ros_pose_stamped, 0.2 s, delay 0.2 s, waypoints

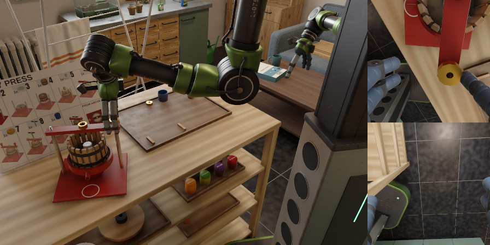R 595 -223 144, 5 2 -100, 52 -85 1, 126, tips 0 -75 146, 12 74 147, -12 74 147. L 188 571 218, -10 0 -99, 99 -5 -10, 73, tips 0 47 145, 12 -43 146, -12 -43 147. Base. Camera -570 470 718, 82 -12 -56, -15 -99 0
right_pose: {position: {x: 0.5950, y: -0.2231, z: 0.1438}, orientation: {x: -0.963, y: -0.270, z: -0.026, w: 0.004}}
right_gripper: {position: 0.1261}
right_thumb: {thumb_x: 0.0000, thumb_y: -0.0748, thumb_z: 0.1456}
right_index: {index_x: 0.0115, index_y: 0.0736, index_z: 0.1467}
right_middle: {middle_x: -0.0115, middle_y: 0.0736, middle_z: 0.1467}
left_pose: {position: {x: 0.1881, y: 0.5713, z: 0.2177}, orientation: {x: -0.722, y: -0.690, z: 0.035, w: 0.036}}
left_gripper: {position: 0.0732}
left_thumb: {thumb_x: 0.0000, thumb_y: 0.0474, thumb_z: 0.1454}
left_index: {index_x: 0.0115, index_y: -0.0430, index_z: 0.1464}
left_middle: {middle_x: -0.0115, middle_y: -0.0428, middle_z: 0.1467}
base: {forward: 0.0000, left: 0.0000, turn_left: 0.000}

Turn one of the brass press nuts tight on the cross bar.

right_pose: {position: {x: 0.5946, y: -0.2241, z: 0.1438}, orientation: {x: -0.963, y: -0.270, z: -0.027, w: 0.005}}
left_pose: {position: {x: 0.1576, y: 0.5591, z: 0.2175}, orientation: {x: -0.723, y: -0.689, z: 0.035, w: 0.035}}
left_gripper: {position: 0.0660}
left_thumb: {thumb_x: 0.0000, thumb_y: 0.0395, thumb_z: 0.1454}
left_index: {index_x: 0.0115, index_y: -0.0425, index_z: 0.1470}
left_middle: {middle_x: -0.0115, middle_y: -0.0424, middle_z: 0.1467}
base: {forward: 0.0003, left: 0.0001, turn_left: 0.000}
